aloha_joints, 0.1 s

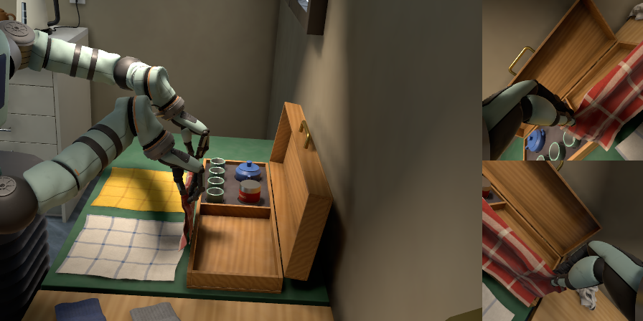R joints 60 50 -41 108 73 -104 89, 565 -169 971, 6 0 -100, 100 1 6, 0, tips 12 33 106, 19 42 105, 7 42 105. L joints 76 34 -57 99 73 -109 106, 564 35 972, 6 0 -100, -100 0 -6, 0, tips 13 -32 106, 19 -43 106, 4 -41 106. Torso joints 238. Base. Camera 630 -1145 1483, 3 92 -40, 100 0 8
[1.327, 0.591, -0.989, 1.720, 1.268, -1.901, 1.852, 0.00, 0.013, -0.032, 0.106, 0.019, -0.043, 0.106, 0.004, -0.041, 0.106, 1.055, 0.867, -0.719, 1.888, 1.265, -1.808, 1.556, 0.00, 0.012, 0.033, 0.106, 0.019, 0.042, 0.105, 0.007, 0.042, 0.105, 0.238, 0.000, 0.000, 0.000]

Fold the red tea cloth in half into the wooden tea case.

[1.299, 0.598, -1.009, 1.783, 1.302, -1.949, 1.917, 0.00, 0.017, -0.067, 0.090, 0.015, -0.021, 0.095, 0.004, -0.031, 0.100, 1.020, 0.886, -0.733, 1.952, 1.293, -1.842, 1.611, 0.00, 0.017, 0.065, 0.090, 0.015, 0.022, 0.096, 0.004, 0.033, 0.100, 0.238, 0.000, 0.000, 0.000]
